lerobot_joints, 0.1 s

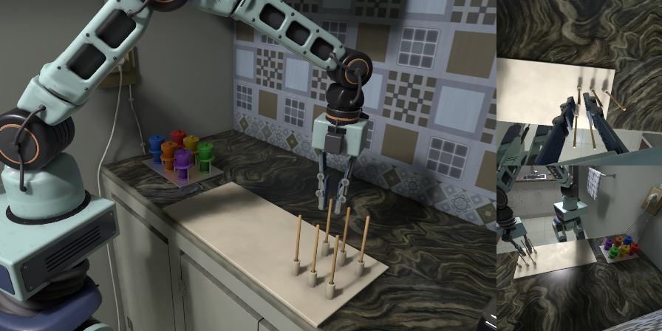R joints 64 39 12 82 -9 61 -51, 346 -472 150, 0 1 -100, 0 -100 -1, 22. Torso joints 391. Base. Camera -378 -642 560, 81 41 -42, 46 -89 2
{"j1.pos": 64.3, "j2.pos": 38.8, "j3.pos": 12.2, "j4.pos": 81.9, "j5.pos": -8.6, "j6.pos": 60.5, "j7.pos": -50.8, "grip.pos": 16, "t1.pos": 390.5, "forward.pos": 0.0, "left.pos": 0.0, "turn_left.pos": 0.0}

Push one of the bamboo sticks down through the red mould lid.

{"j1.pos": 64.3, "j2.pos": 38.9, "j3.pos": 12.2, "j4.pos": 81.8, "j5.pos": -8.6, "j6.pos": 60.5, "j7.pos": -50.7, "grip.pos": 0, "t1.pos": 390.5, "forward.pos": 0.1, "left.pos": 0.0, "turn_left.pos": 0.0}
